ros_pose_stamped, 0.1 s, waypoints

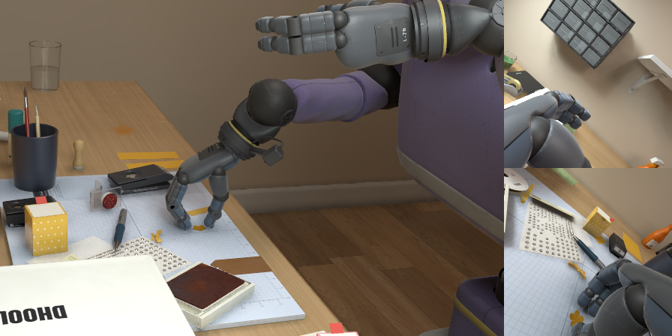R 462 -227 773, -1 0 -100, 98 -20 -1, 19, tips 17 23 106, 26 57 106, 7 57 106. L 459 41 1121, 50 -85 -18, -84 -52 13, 83, tips 17 11 104, 26 -92 107, 7 -92 107. Camera 828 827 1282, -36 -86 -35, -93 35 10
right_pose: {position: {x: 0.4621, y: -0.2272, z: 0.7729}, orientation: {x: -0.775, y: -0.632, z: 0.005, w: 0.003}}
right_gripper: {position: 0.0187}
right_thumb: {thumb_x: 0.0167, thumb_y: 0.0231, thumb_z: 0.1055}
right_index: {index_x: 0.0263, index_y: 0.0574, index_z: 0.1061}
right_middle: {middle_x: 0.0072, middle_y: 0.0574, middle_z: 0.1061}
left_pose: {position: {x: 0.4593, y: 0.0408, z: 1.1206}, orientation: {x: 0.689, y: -0.338, z: 0.535, w: 0.354}}
left_gripper: {position: 0.0826}
left_thumb: {thumb_x: 0.0167, thumb_y: 0.0108, thumb_z: 0.1042}
left_index: {index_x: 0.0263, index_y: -0.0917, index_z: 0.1066}
left_middle: {middle_x: 0.0072, middle_y: -0.0917, middle_z: 0.1066}

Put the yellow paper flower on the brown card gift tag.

right_pose: {position: {x: 0.4619, y: -0.2272, z: 0.7717}, orientation: {x: -0.779, y: -0.627, z: 0.004, w: 0.003}}
right_gripper: {position: 0.0118}
right_thumb: {thumb_x: 0.0167, thumb_y: 0.0291, thumb_z: 0.1055}
right_index: {index_x: 0.0263, index_y: 0.0534, index_z: 0.1061}
right_middle: {middle_x: 0.0072, middle_y: 0.0534, middle_z: 0.1061}
left_pose: {position: {x: 0.4592, y: 0.0409, z: 1.1208}, orientation: {x: 0.689, y: -0.338, z: 0.535, w: 0.354}}
